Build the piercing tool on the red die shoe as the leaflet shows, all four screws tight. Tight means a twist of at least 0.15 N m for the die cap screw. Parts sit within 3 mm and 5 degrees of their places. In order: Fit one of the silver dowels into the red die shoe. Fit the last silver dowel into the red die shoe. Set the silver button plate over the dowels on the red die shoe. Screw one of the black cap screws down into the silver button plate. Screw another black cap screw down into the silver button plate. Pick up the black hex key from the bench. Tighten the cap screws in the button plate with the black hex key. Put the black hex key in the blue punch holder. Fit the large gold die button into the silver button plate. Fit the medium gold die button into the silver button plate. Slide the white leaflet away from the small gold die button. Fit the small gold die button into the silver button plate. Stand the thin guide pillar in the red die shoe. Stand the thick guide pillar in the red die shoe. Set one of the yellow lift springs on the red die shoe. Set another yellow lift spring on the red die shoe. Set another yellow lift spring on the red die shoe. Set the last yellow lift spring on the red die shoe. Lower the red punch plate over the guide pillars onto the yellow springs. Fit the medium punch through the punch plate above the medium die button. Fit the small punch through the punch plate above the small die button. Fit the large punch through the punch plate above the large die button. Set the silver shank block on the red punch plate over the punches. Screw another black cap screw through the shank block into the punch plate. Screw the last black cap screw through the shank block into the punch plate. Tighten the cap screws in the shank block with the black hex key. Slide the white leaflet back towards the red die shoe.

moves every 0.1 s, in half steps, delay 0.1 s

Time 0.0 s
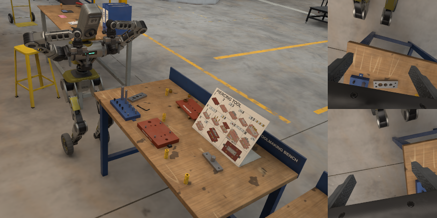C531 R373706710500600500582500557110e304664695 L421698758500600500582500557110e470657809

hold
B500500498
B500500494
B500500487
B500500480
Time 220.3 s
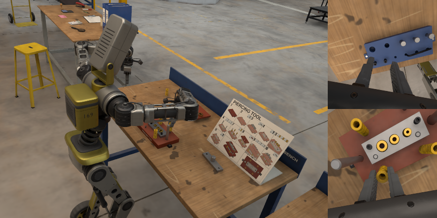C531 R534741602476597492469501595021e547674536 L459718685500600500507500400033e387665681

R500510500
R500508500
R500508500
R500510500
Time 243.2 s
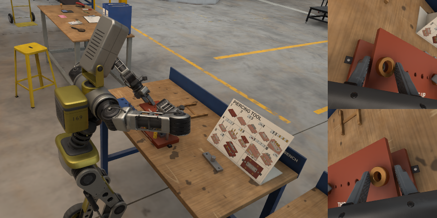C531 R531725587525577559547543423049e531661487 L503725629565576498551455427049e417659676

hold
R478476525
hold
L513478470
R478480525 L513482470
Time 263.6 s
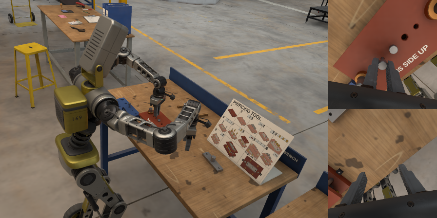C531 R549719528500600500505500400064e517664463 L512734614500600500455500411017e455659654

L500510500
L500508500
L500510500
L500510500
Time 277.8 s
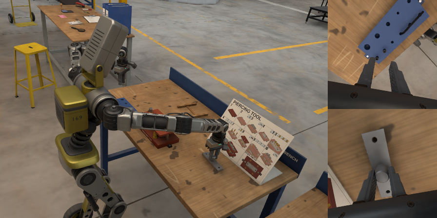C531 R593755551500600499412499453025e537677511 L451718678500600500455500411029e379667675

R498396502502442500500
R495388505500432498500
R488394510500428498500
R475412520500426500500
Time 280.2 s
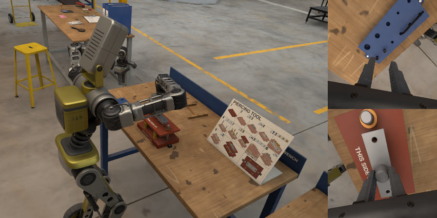C531 R516726607500600500585500552025e531660537 L451718678500600500455500411029e379667675

R500502498500496500500e500500498
R500494498500500500500e500498498
Re500498498
hold
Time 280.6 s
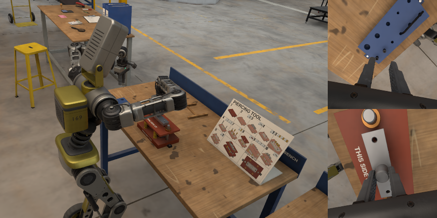C531 R516728607500600500583500555025e531661537 L451718678500600500455500411029e379667675

hold
R500496500
R500500500
R500504498502502502500
R500504498
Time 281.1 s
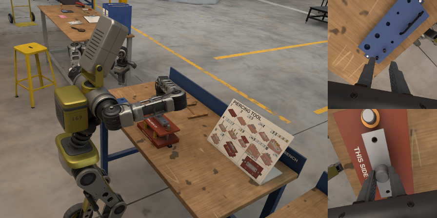C531 R516729607500600500584500555025e531662537 L451718678500600500455500411029e379667675

R500504500
R500504500
R500504500
R498506500500500500500
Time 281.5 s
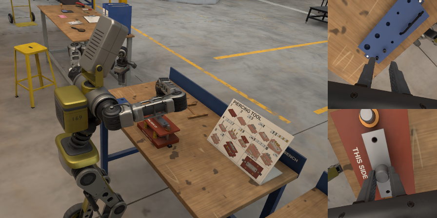C531 R516731607499600501584500554025e532663537 L451718678500600500455500411029e379667675

R498504500
R498500500
R500502500500500500511
R500500500
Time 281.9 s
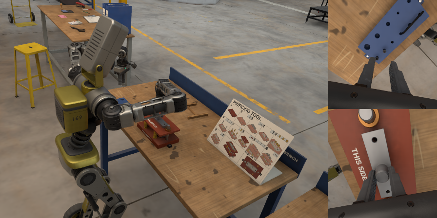C531 R516732607499600501584500554025e532664537 L451718678500600500455500411029e379667675

hold
hold
hold
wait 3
R500480500 L498508500500484500503
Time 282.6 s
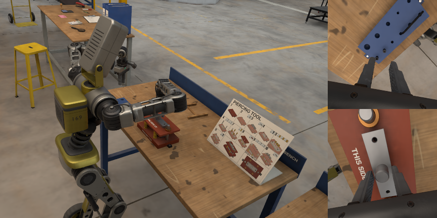C531 R516732607499600501584500554036e532664537 L451718678500600500455500411029e379667675

R501456496500502500500 L496518499500464500500
R510438475500508500500 L492528499500440500500
R522432449500514500500 L490538498500420500500
R533446420500518500500 L490544498500410500500
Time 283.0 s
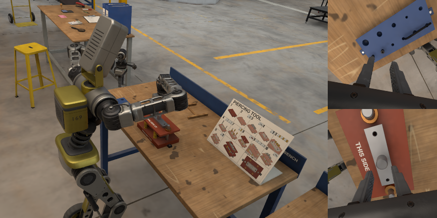C531 R518722603499600501586500551036e532660534 L449723678500600500488500401032e378668675

R542468399498520500500 L488546498500404500500
R546482390498518500500 L488546498500402500500
R548488388498518500500e500500385 L490546498500402500500
R548490388498518500500e490502385 L488548498500402500500
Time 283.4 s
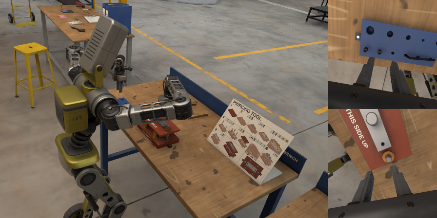C531 R527715581500600501593500538036e535657512 L447733678500600500558500418032e375672674

R548488388500516500500e481510388 L488548498500402500500
R546488388500516500500e474520393 L490544498500406500500
R546490388498518500500e467522400 L490540498500414500500
R548490388498518500500e462524409 L492530501500434500500e498500500
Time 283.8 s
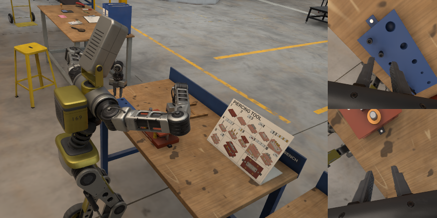C531 R537712556500600501597500525036e530659486 L445744677500600500597500477032e374674674

R547492392498518500500e460528419 L496520501500456500500
R544506402498518500500e461532429 L498508500500478500500
R535520416498516500500e466526448
R523532447498514500500 L500500500
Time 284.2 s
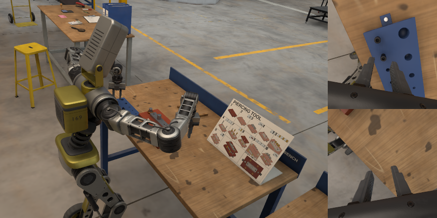C531 R547712533500600501599500511036e521665467 L444747677500600500600500506032e374674674

R512534476498510500500
R503522492
R502508500
hold
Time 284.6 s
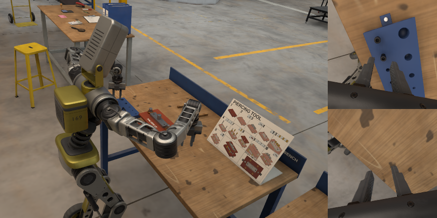C531 R549718528500600500600500506036e518669463 L444747677500600500600500506032e374674674

R500500500
L500502500
L500514500
L502526502
L504530503
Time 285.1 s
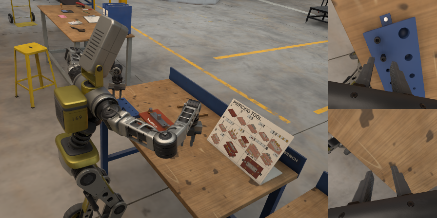C531 R549718528500600499600500506036e518669463 L444749677500600500600500505032e374674674

L502528500
L500516500
hold
hold
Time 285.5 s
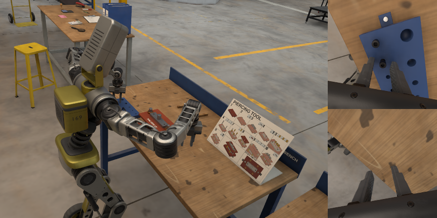C531 R549718528500600499600500506036e518669463 L444754677500600500600500505032e376674675

L502500500500500500468
hold
L500500500
hold
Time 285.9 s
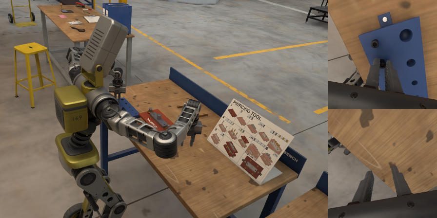C531 R549718528500600499600500506036e518669463 L444754677500600500600500505012e377674675

hold
hold
L500474500
L500444498
L505412495
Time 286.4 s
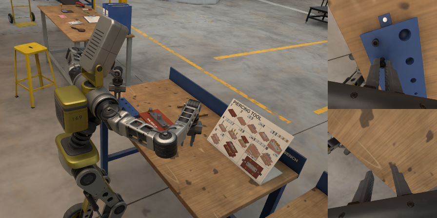C531 R549718528500600499600500506036e518669463 L444750678500600500600500505012e376674675

L516390486500500500500
L542396462
L567414438
L585438422
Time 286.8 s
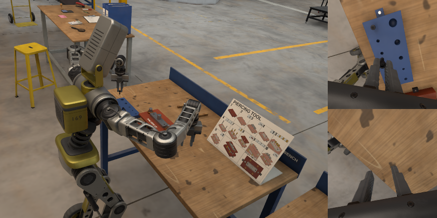C531 R549718528500600499600500506036e518669463 L451728672500600500600500506012e377671675

L594460416
L599476412
L599486410e627460492
L599492408e627464479
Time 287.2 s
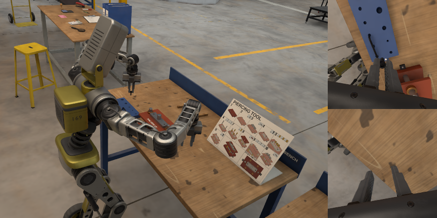C531 R549718528500600499600500506036e518669463 L471720653499600500600501505012e401661678

L601492411
L601494411
L599498412
L589510421
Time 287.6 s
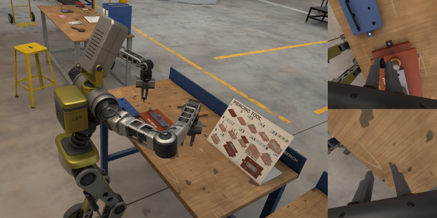C531 R549718528500600499600500506036e518669463 L494718632499600500600501505012e429655671

L575524433
L547538459
L523544483
L506530499
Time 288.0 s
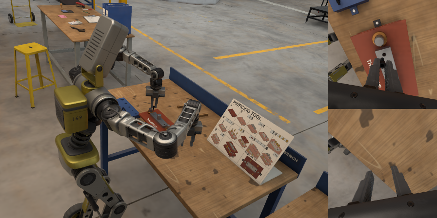C531 R549718528500600499600500506036e518669463 L507725620499600500600501505012e448657660

L502510502
hold
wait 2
L500504502502500500500
L502508502504500499500
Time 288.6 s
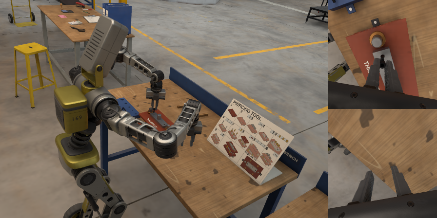C531 R549718528500600499600500506036e518669463 L508727620500600500600500505012e449659660

L502510500506500499500
L500510500506500501500
L500510500
L500512500
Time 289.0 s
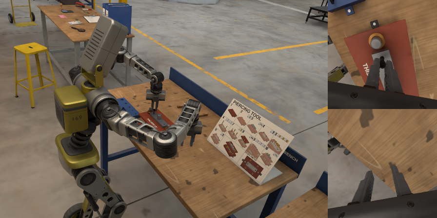C531 R549718528500600499600500506036e518669463 L508729620500600504600500505012e450659659

L500510500
L500510500
L500510500
L500510500
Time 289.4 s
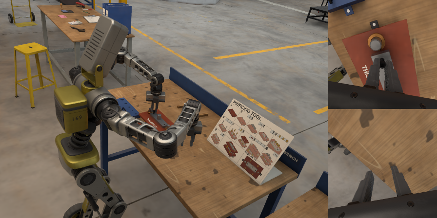C531 R549718528500600499600500506036e518669463 L508731620500600504600500506012e451660659

L500510500
L500510500e503496496
Le500496498
hold
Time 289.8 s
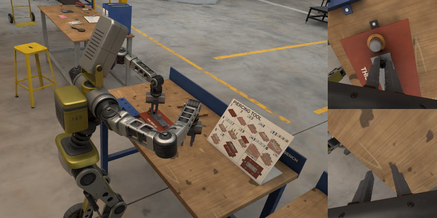C531 R549718528500600499600500506036e518669463 L508734620500600504600500506012e451661659

hold
hold
L500500502500526500500
L500500502500554500500
